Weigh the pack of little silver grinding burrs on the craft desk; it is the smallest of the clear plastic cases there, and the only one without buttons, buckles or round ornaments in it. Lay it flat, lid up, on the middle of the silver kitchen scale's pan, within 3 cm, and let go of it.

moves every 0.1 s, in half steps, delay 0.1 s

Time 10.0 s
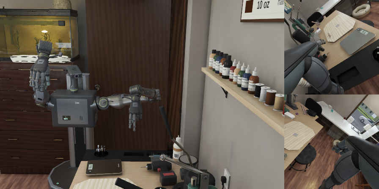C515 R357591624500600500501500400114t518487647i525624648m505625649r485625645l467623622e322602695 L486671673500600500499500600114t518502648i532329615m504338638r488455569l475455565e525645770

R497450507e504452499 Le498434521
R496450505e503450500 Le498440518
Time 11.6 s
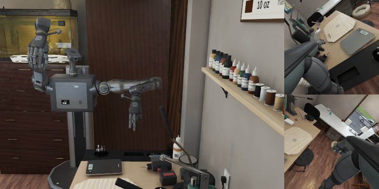C515 R357557624500600500501500400114t518487647i525624648m505625649r485625645l467623622e322568695 L486671673500600500499500600114t518502648i532329615m504338638r488455569l475455565e527621775

R495450504e504448502 Le504522495
R495448504e502448503 Le501524494
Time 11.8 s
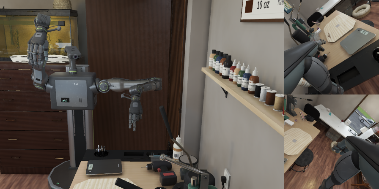C515 R357552624500600500501500400114t518487647i525624648m505625649r485625645l467623622e322563694 L486671673500600500499500600114t518502648i532329615m504338638r488455569l475455565e528621774

R496448505e503450500 Le501524494
R496450505e503452498 Le496524495
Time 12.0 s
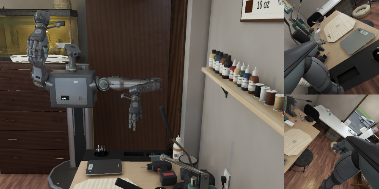C515 R357548624500600500501500400114t518487647i525624648m505625649r485625645l467623622e322559694 L486671673500600500499500600114t518502648i532329615m504338638r488455569l475455565e528622774

R498454504e502454496 L498496504e495524496
R497456502e502456496 Le493524497
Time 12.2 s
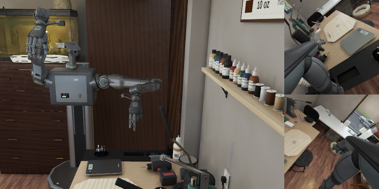C515 R357543624500600500501500400114t518487647i525624648m505625649r485625645l467623622e322554694 L486671673500600500499500600114t518502648i532329615m504338638r488455569l475455565e528623774

R495456504e502458496 Le493522497
R496456505e503458498 Le492522499
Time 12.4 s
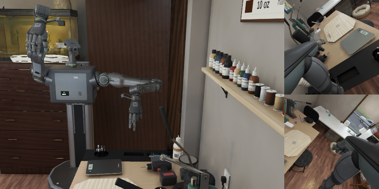C515 R357539624500600500501500400114t518487647i525624648m505625649r485625645l467623622e322551693 L486671673500600500499500600114t518502648i532329615m504338638r488455569l475455565e528624774

R496458505e503458500 Le492520499
R496462505e504460502 Le490518500
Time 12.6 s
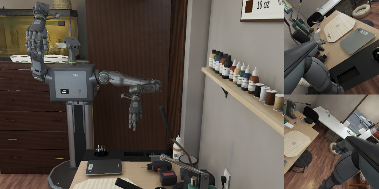C515 R357535624500600500501500400114t518487647i525624648m505625649r485625645l467623622e322547693 L486671673500600500499500600114t518502648i532329615m504338638r488455569l475455565e527625774

R496464505e504462505 Le489516498
R496466505e504464505 Le489516498
